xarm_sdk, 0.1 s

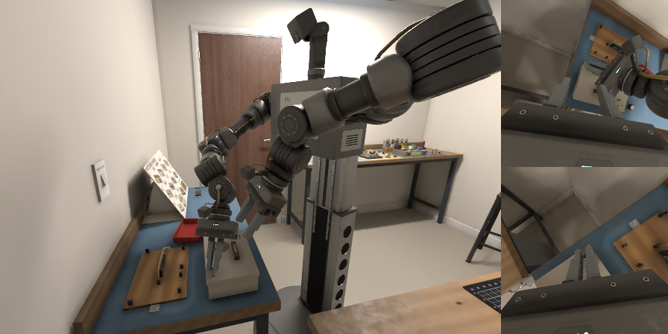R 572 152 100, 38 42 -82, 74 -67 0, 8. L 508 215 234, 44 -26 -86, -23 -96 17, 52. Base. Camera 762 638 518, -52 -81 -27, -84 54 0
right.set_servo_cartesian([572.3, 151.6, 100.2, 179.7, -34.8, 48.2])
right.set_gripper_position(59)
left.set_servo_cartesian([508.3, 215.2, 233.7, 168.6, -29.0, -7.9])
left.set_gripper_position(399)
base.move(0.0, 0.0, 0.0)

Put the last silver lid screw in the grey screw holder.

right.set_servo_cartesian([572.5, 151.7, 104.0, 179.7, -34.8, 48.1])
right.set_gripper_position(0)
left.set_servo_cartesian([508.3, 215.0, 233.7, 168.6, -28.9, -7.9])
